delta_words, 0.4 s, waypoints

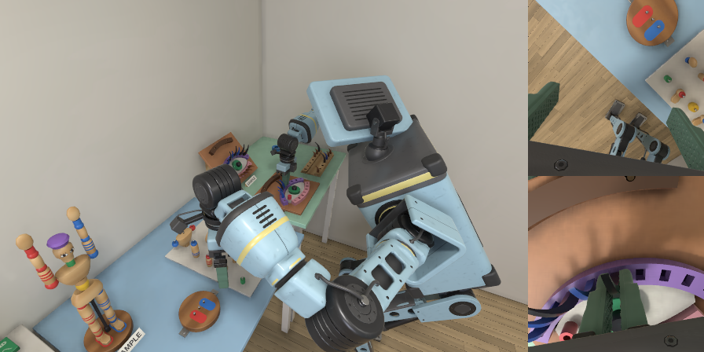R 100 706 1083, -1 100 1, 54 0 84, 9. L -94 495 429, -1 100 0, -9 0 100, 110. Base. Camera 1492, 0 53 85, 100 1 0

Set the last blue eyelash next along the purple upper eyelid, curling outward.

R right 1 up 26 open 14 L right 0 B500500500
